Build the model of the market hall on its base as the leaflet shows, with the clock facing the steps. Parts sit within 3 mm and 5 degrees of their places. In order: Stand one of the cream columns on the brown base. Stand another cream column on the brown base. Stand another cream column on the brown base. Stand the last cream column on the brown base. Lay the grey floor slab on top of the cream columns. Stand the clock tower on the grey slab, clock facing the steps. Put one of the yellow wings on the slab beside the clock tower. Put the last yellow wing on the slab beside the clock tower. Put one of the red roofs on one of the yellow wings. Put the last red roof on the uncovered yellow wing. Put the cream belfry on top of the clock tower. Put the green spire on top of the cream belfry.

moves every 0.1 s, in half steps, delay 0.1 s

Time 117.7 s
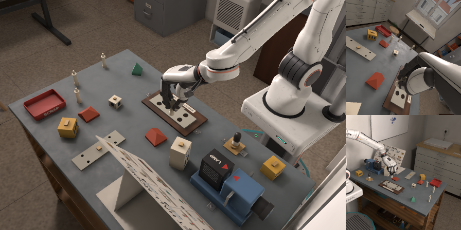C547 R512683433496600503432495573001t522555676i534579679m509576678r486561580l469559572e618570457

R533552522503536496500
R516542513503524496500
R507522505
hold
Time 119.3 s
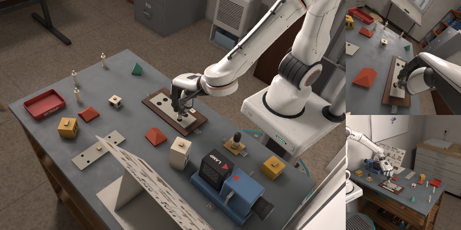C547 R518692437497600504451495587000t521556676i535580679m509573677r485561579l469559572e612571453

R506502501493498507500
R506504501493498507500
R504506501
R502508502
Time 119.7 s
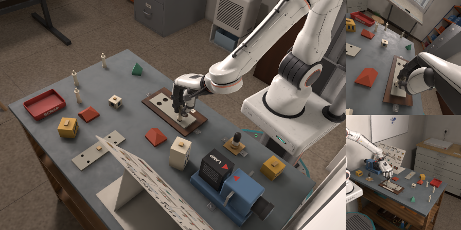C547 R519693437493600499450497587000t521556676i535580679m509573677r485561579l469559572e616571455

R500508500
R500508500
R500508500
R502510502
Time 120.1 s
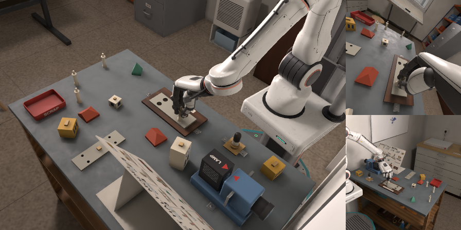C547 R519695437493600499450497587000t521556676i535580679m509573677r485561579l469559572e615571454

R502508502
R500506500
Rt503511497i497488496m500500501
R500500500t503512496
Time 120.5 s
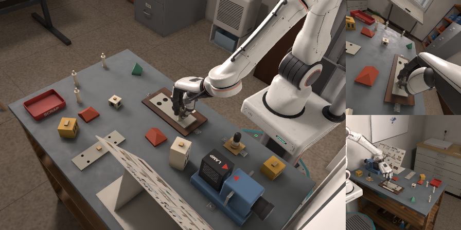C547 R519697437493600499450497587000t521556676i535580679m509573677r485561579l469559572e614571454

Rt504513496i497487495m500499500
hold
R502500502
hold
hold
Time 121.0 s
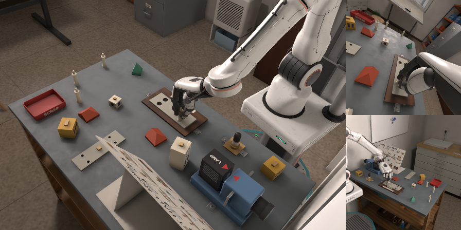C547 R519696437493600499450497587000t522556676i535579679m509573677r485561579l469559572e614571454

R500500500t503511497i497490497
Rt501504499i499496499
Rt500499500i500501500m500501500
Rt500499500
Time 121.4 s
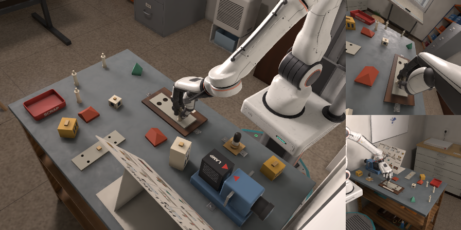C547 R519696437493600499450497587000t522555676i536580679m509573677r485561579l469559572e614571454

Rt500498500i500501500m500502500
Rt500498499i500502499m500503500
Rt500495500i500506500m500508501r500499501l500499501
Rt500490500i499510499m500514500r500498506l501498505
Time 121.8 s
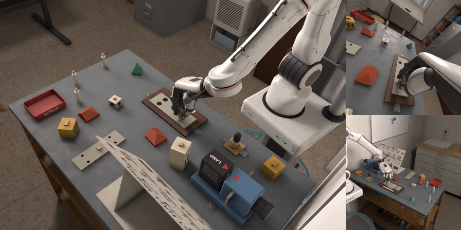C547 R519697437493600499450497587004t521553676i536582679m509574676r485561579l469559572e614571454

Ri498508500m500514501r500498505l501498504
Ri498503499m500508501r500498509l501498507
Ri499499500r500500505
Rr500501505l500500504
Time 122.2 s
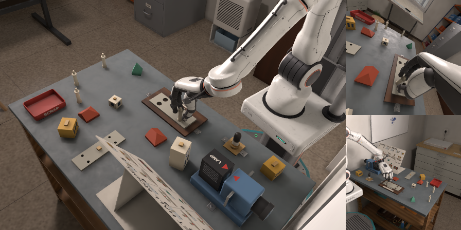C547 R519697437493600499450497587025t521544676i534591678m509590678r486559586l469557578e614571454

Rr500500503l501500502
Rl501500502
Rr500499502l501500502
Rl500500502
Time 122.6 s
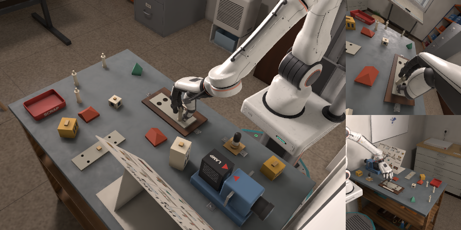C547 R519697437493600499450497587025t521543676i534590678m509590678r486559592l469556582e614571454

Rr500499502
Rl501499501
R502496500
R502476500
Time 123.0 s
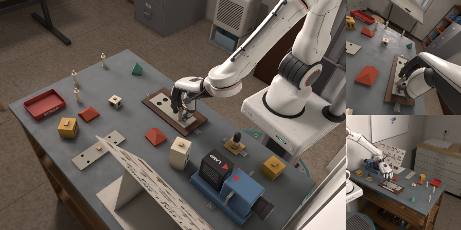C547 R519697437493600499450497587025t521543676i534590678m509590678r486557594l469556584e614571454

R498456502
R474448507500498500500
R447454513500494498500
R419472518500492498500
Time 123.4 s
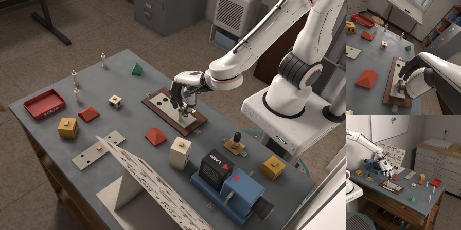C547 R517689437493600499450497586025t521543676i534590678m509590678r486557594l470555585e617570456

R402488523500492498500
R396498524502490498500
R396498524502490500500
R394496523500490502500
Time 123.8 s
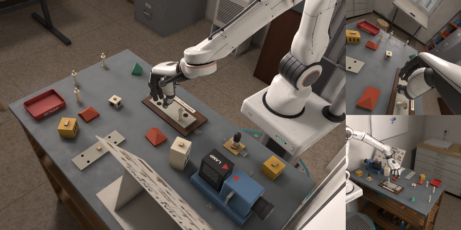C547 R497685442496600499444498583025t521543676i534590678m509590678r486557594l470555585e606572453

R396496524500490502500
R396494524502490502500
R396494524502490502500
R394492523500490502500
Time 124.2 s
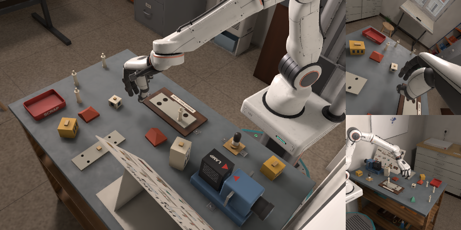C547 R474684447498600499438499578025t521543676i534590678m509590678r486557594l470555585e591577450

R394492523500490502500
R394492523502490502500
R396492522502490502500
R394490521500490502500
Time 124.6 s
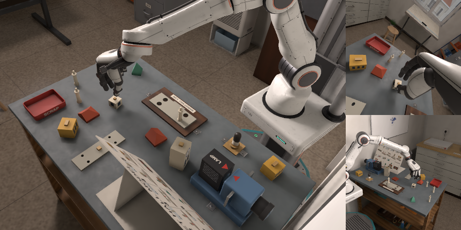C547 R451683453499600500432500573025t521543676i534590678m509590678r486557594l470555585e574586450

R394492521500490502500
R400498522501490504500
R409506520501490504500
R428516517500490502500
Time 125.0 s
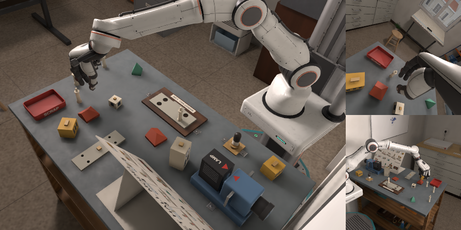C547 R428681458501600500426500568025t521543676i534590678m509590678r486557594l470555585e558601451

R451526511500492502500
R475520506
hold
hold
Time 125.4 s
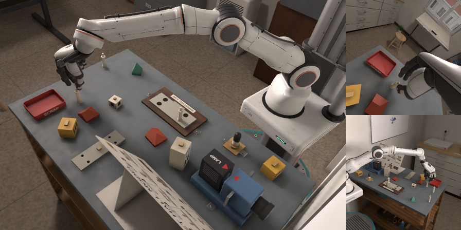C547 R417686461501600500423501564025t521543676i534590678m509590678r486557594l470555585e548615453

hold
hold
R502498500
hold
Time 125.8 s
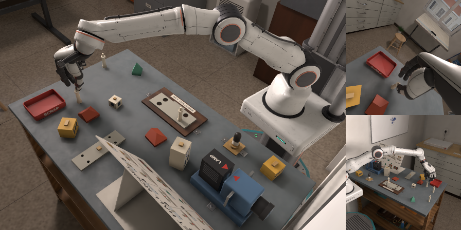C547 R416686461500600500423500564025t521543676i534590678m509590678r486557594l470555585e548614453

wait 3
R504512499500504500500
R508528499500508500500
R506542499
R504544501
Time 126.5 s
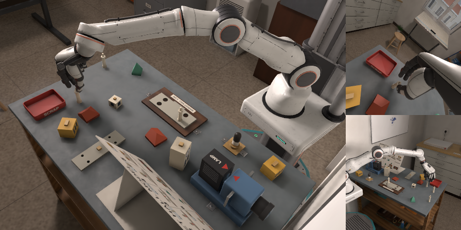C547 R417689461500600500425500566025t521543676i534590678m509590678r486557594l470555585e548615452

R504538501
R504528501
R502512500
hold
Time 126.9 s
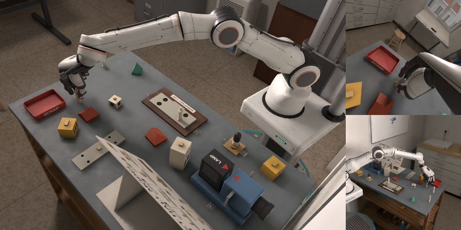C547 R417698461500600500425500566025t521543676i534590678m509590678r486557594l470555585e547616452

hold
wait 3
Rt500504500i500494499m500495500
hold
Ri500495500m500495500
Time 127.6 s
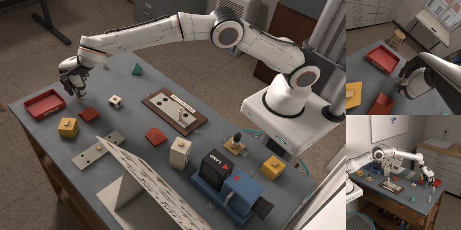C547 R417698461500600500425500566023t521544676i534588678m509589678r486557594l470555585e547617452

Rt500503500i500496500m500495500
Rt500503500i500496500m500495500
Rt500503500i500495500m500495500
Rt500503500i500496500m500495500
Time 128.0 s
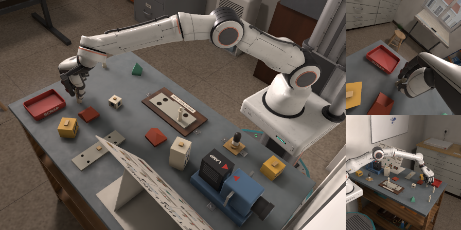C547 R417698461500600500425500566011t522549676i534581678m509582678r486557594l470555585e547617452

Rt500503500i500495500m500495500
Rt500499500i500495500m500495500
Rt500503499i499499499m500499499r500500499
Rt500509497i499498498m500497497r500500496l500501497
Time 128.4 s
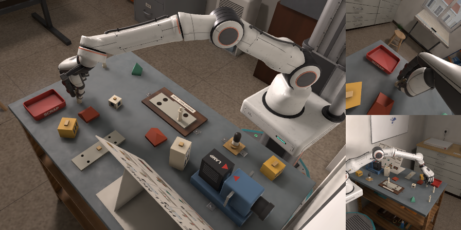C547 R417698461500600500425500566005t522550677i534576678m509577679r486557594l470555585e547617452

Rt501516496i498497498m500495497l501500496
R504486499t501514496i498494498m500494497r500500496l501501496
R506462499m500493497r500500496l501501496
R524448500500498502500r500500496
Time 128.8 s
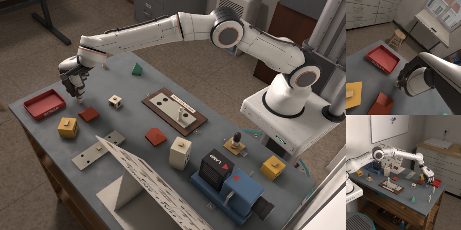C547 R417698461500600500425500566002t522553676i533577678m509577678r486557590l470556581e547616452

R554450506500496502500r500501496l500501497
R577458510502494502500r500501496l500501497
R593462513502492500500
R603468513500492500500r500501496l500501497
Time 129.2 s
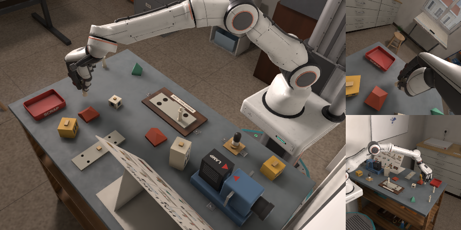C547 R427688462498600501423498564002t522553676i533577678m509577678r486558585l470558576e557601453

R606476509500492500500
R609484504500492500500
R608490497500492500500r499502498l500501499
R609496493500494500500
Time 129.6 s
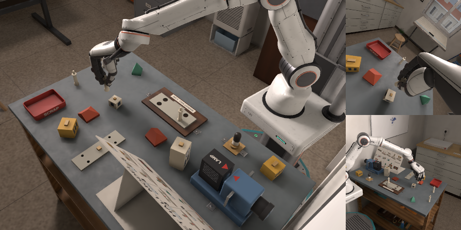C547 R449683464496600501419496559002t522553676i533577678m509577678r486559581l469559573e578583456

R608500489500494498500
R608504485500494498500
R606508487500494498500
R604514486498494498500
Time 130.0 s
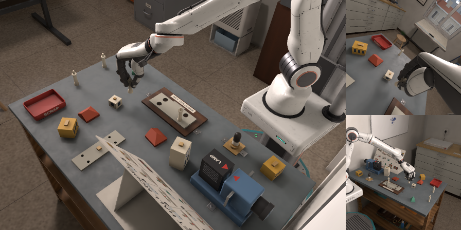C547 R473683461494600501417495555002t522553676i533577678m509577678r486560580l469560573e598574457

R602520488498494498500
R587528491500496498500
R560536497500498498500
R535536498
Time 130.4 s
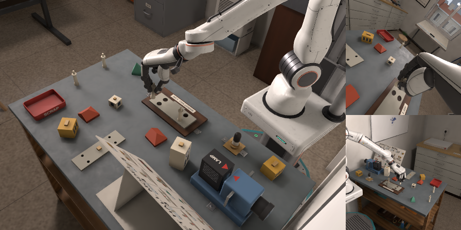C547 R494687459493600501414494551002t522553676i533577678m509577678r486560580l469560573e616570459

R512520500
hold
hold
hold
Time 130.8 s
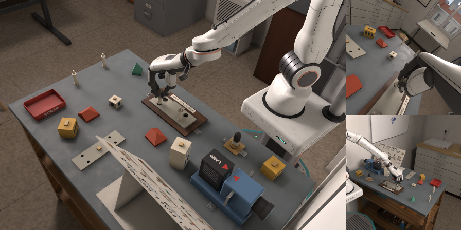C547 R498692458494600500414495551002t522553676i533577678m509577678r486560580l469560573e617570459

R502500500
hold
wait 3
R500500500500498498500
R498504502503498496500
